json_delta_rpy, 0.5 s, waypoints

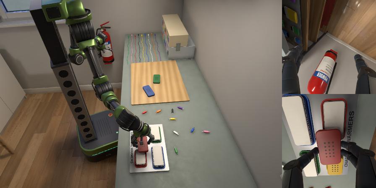R 208 -776 921, 1 1 -100, -95 30 0, 50, tips 0 -32 144, 12 35 146, -12 35 146. L 281 426 866, 33 34 -88, -94 6 -33, 126, tips 0 75 145, 12 -74 147, -12 -74 147. Base. Camera 21 -1331 1813, 25 70 -67, 92 -38 -6

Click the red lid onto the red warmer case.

{"right": {"position": {"x": -13.9, "y": -36.1, "z": -1.1}, "rotation": {"roll": -0.7, "pitch": 0.7, "yaw": -2.5}, "grip": 0.28, "thumb": {"thumb_x": 0.0, "thumb_y": 31.8, "thumb_z": -12.0}, "index": {"index_x": 0.0, "index_y": -29.0, "index_z": -8.0}, "middle": {"middle_x": 0.0, "middle_y": -29.0, "middle_z": -8.0}}, "left": {"position": {"x": 0.0, "y": 0.2, "z": -0.1}}}
